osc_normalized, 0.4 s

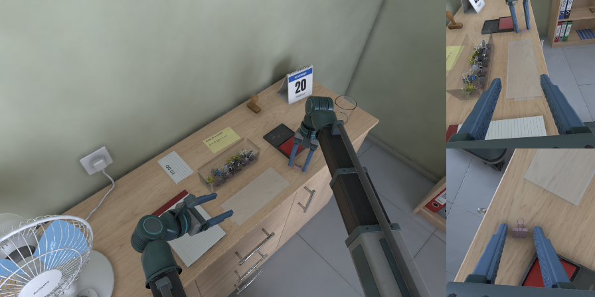R 561 -490 15, -10 26 -96, 93 36 0, 40. L 576 -152 121, 0 -86 -52, -100 0 0, 60. Camera 275 67 858, 48 -38 -79, -64 -77 -2

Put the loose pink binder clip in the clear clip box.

[-0.001, -0.001, 0.000, -0.001, -0.005, 0.000, 0.63, 0.000, -0.001, 0.000, 0.000, 0.000, 0.000, -0.50]
